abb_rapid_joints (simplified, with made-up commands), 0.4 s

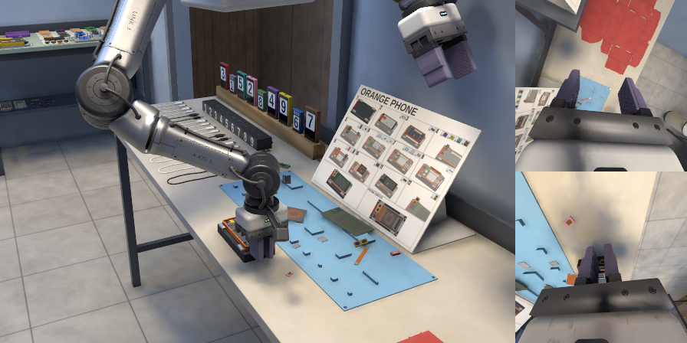R joints 16 43 -61 94 38 -67 58, 345 -267 42, 0 0 -100, -17 -99 0, 13. L joints 77 -3 -80 73 42 -86 -108, 624 -116 442, 56 0 -83, -1 -100 -1, 63. Torso joints 603. Base. Camera 1060 -900 645, -69 60 -41, 66 75 0
T_ROB_R: MoveAbsJ [16.2,43.2,-60.9,94.3,37.8,-67.3,57.7], v10, fine, tool0;
T_ROB_R: g_MoveTo 13.2;
T_ROB_L: MoveAbsJ [76.9,-2.7,-79.9,72.6,41.5,-85.7,-108.1], v10, fine, tool0;
T_ROB_L: g_MoveTo 63.1;
Set_torso [603.4];
Set_base [0.0,0.0,0.0];

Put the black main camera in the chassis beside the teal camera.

T_ROB_R: MoveAbsJ [10.3,45.0,-62.5,107.0,30.4,-71.9,70.1], v200, fine, tool0;
T_ROB_R: g_MoveTo 10.3;
T_ROB_L: MoveAbsJ [77.0,-2.7,-79.8,72.6,41.6,-85.8,-108.1], v10, fine, tool0;
Set_torso [602.5];
Set_base [0.1,0.0,0.0];
